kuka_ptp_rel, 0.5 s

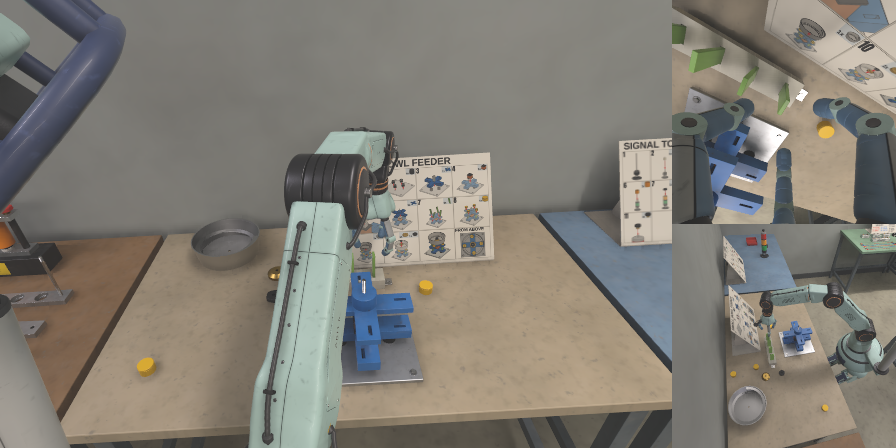R joints 17 30 67 3 71 72, 556 -164 138, 0 0 -100, 0 -100 0, 68, tips 0 -42 146, 36 21 147, -36 21 146. Torso joints 160. Base. Camera -250 -73 718, 84 0 -54, -3 -100 -5

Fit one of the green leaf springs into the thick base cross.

PTP_REL {A1 -0.11, A2 2.01, A3 3.01, A4 0.24, A5 -5.23, A6 -0.59}
GRIP(33.2)
SET_thumb({thumb_x 0.0, thumb_y 15.3, thumb_z -1.0})
SET_index({index_x -14.8, index_y -8.9, index_z -2.0})
SET_middle({middle_x 13.6, middle_y -8.9, middle_z -1.0})
